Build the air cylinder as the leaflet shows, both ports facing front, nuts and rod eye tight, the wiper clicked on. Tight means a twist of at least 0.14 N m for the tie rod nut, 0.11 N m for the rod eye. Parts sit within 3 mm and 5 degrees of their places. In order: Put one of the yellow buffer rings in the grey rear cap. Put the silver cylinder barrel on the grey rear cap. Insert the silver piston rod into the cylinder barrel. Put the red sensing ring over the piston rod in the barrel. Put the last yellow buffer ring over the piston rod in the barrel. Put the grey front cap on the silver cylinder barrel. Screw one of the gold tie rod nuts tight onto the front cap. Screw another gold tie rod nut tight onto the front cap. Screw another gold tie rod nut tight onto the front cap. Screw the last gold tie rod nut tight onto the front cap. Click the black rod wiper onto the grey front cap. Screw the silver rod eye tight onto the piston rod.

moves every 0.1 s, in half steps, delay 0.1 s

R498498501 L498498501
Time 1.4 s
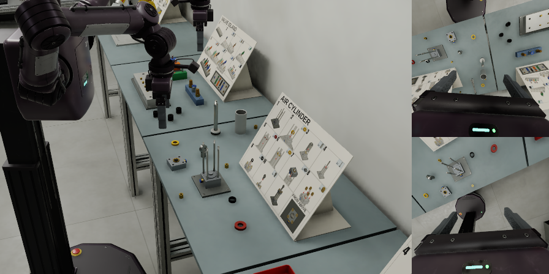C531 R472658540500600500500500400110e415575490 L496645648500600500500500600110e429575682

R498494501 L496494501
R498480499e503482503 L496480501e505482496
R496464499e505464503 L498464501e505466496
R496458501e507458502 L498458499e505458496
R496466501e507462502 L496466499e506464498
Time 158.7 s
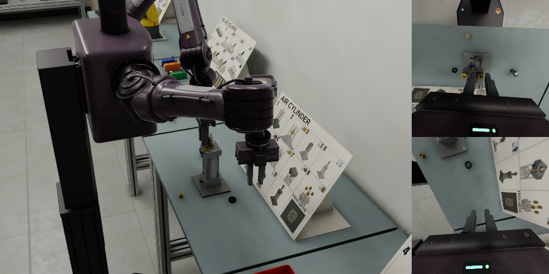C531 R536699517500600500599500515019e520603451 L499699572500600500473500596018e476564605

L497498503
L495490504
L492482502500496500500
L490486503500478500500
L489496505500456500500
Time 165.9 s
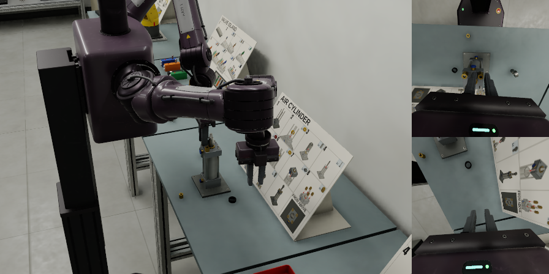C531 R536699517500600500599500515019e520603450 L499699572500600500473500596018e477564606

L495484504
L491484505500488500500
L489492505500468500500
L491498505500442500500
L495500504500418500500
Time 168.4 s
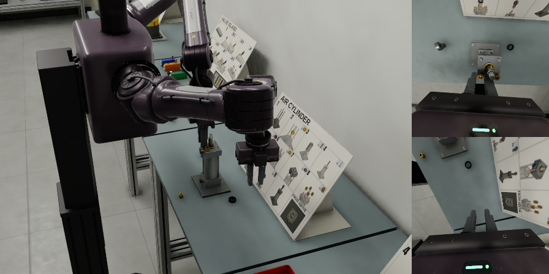C531 R536699517500600500599500515019e520603450 L498701571500600500528500404018e487582627

hold
hold
hold
hold
L496500501500514500500
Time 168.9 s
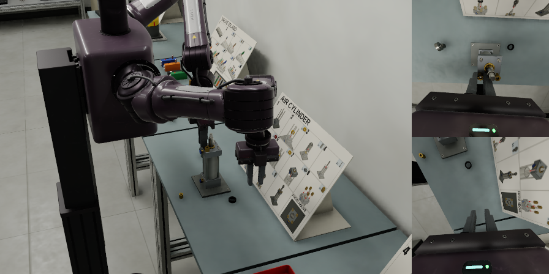C531 R536699517500600500599500515019e520603450 L498701572500600500527500404012e487582627

L496500501500540500500
L496500501499552498500
L497500503499550498500e495486491
L497500503500540500500
L496500501500532500500
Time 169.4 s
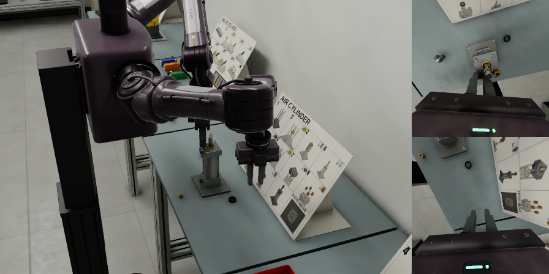C531 R536699517500600500599500515019e520603450 L498701572500600500499500400012e486580626

L496500501500526500500
L496500501500522500500
L496500501500520500500
L496500501500518500500
L498500501500518500500
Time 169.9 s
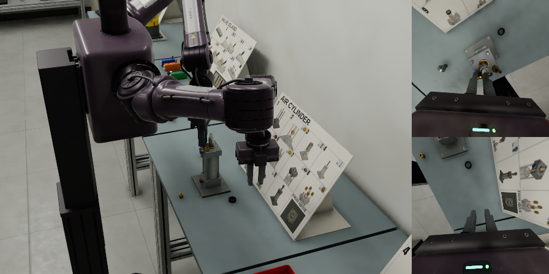C531 R536699517500600500599500515019e520603450 L498701572500600500472500404012e486579624

L498500501500516500500
L498500501500516500500
L498500501500516500500
L499500502500516500500
L497500503500516500500
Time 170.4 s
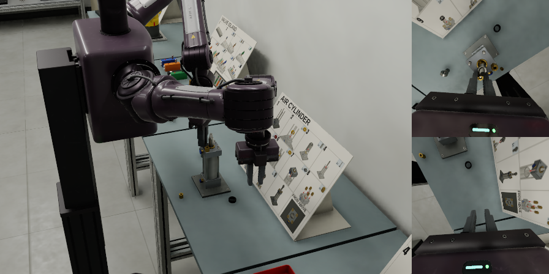C531 R536699517500600500599500515019e520603450 L498701572500600500459500409012e486578624

L497500503500514500500
L497500503500512500500
L496500501500510500500
hold
hold
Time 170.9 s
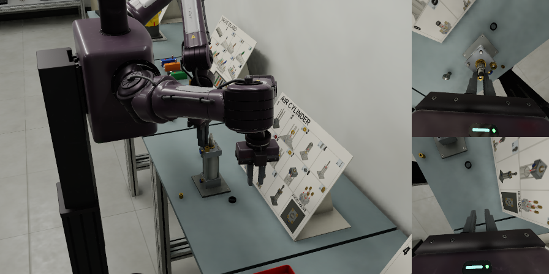C531 R536699517500600500599500515019e520603451 L498701572500600499450499413012e485577624

L496500501500502500515
L496500501500502500507
hold
hold
L499498502
hold
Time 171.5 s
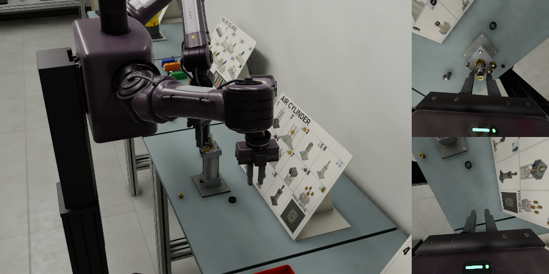C531 R536699517500600500599500515019e520603450 L498701572499600500449499414025e485578623

R495498504500498500508 L498494501
R479500512500490500500 L494478502e485482500
R457504525500482500500 L494458508499496498500
R433506540499470498500 L505454526499478498500
R414508554499460498500 L520464548500460500508
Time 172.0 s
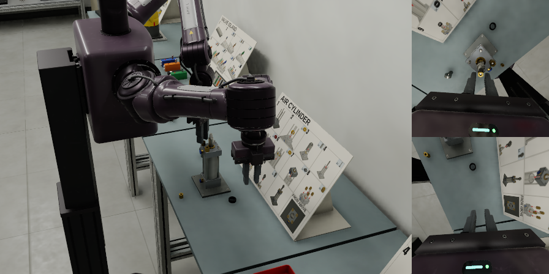C531 R531700519500600500597500523019e522602452 L498696573500600500450500414019e482574625

R410510562500456500500 L537494570501452502500
R410512562501456502500e541488592 L550522585500452500500
R412516561501456502500 L555534588500454500500e502550564
R411522559500454500500 L552536587500454500500e502574579
R410534557500454500500 L549536588500454500500e496584578
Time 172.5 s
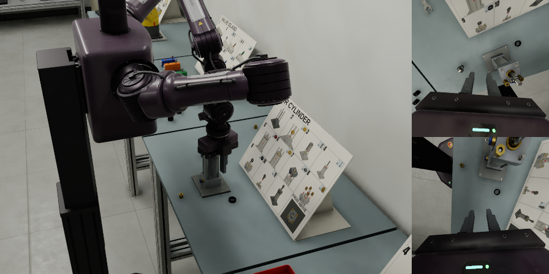C531 R507703535500600500580500560027e533600476 L509696592500600499490499401027e477578640

R416546554500454500500 L549534590502454499500e490582567
R424562547500454500500 L551534589502454499500e488572553
R434572538501456502500 L550534587502454499500e494562535
R448572528501460502500 L552534585502454499500
R462564519502466499500 L551534583502454499500e502546514
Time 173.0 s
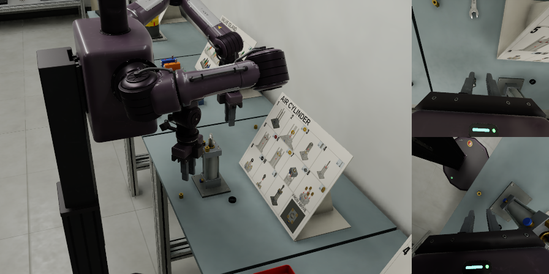C531 R486718549500600499547501588027e536611512 L524706617500600499534499406027e474599657

R480548510502476499500 L553534582501454498500e503550512
R492532502502484499500 L552534585499454498500
R498516499 L552532585500454500500
L554532584502454499500
L553534582502454499500
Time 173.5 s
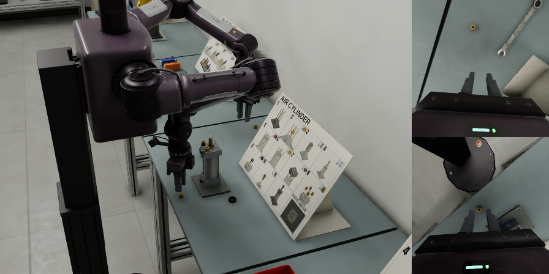C531 R480730553500600500527500596027e534621522 L538717642499600499572500430027e475611660

L551534581502456499500
L543532571501460498500
L535532554501466498500
L519530528502474499500
L504526507502484499500
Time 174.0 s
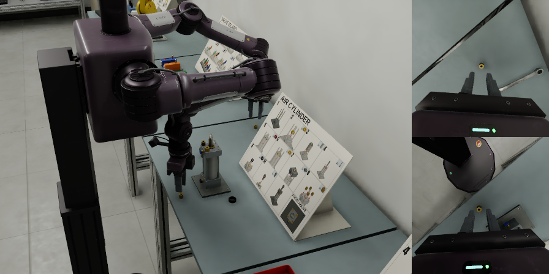C531 R481730552500600500528500596027e534621522 L551727663500600499593500464027e484623652

L499514496499492498500
L497504497
hold
hold
hold
